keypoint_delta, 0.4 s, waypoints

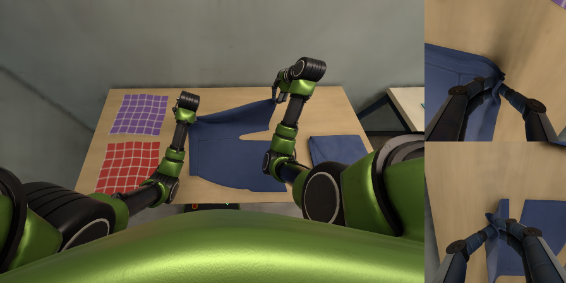R 305 584 498, -1 100 0, 21 0 -98, 0, tips 0 -8 145, 12 7 146, -12 8 147. L -108 703 463, 0 100 0, -22 0 98, 1, tips 0 10 145, 12 -8 146, -12 -8 146. Base. Camera 1611, 0 91 42, 100 0 0

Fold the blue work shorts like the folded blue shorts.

R500500500t500517491i500487494m500485493 L500500500501500496499500504t500481491i500513494m500514493 B446500500
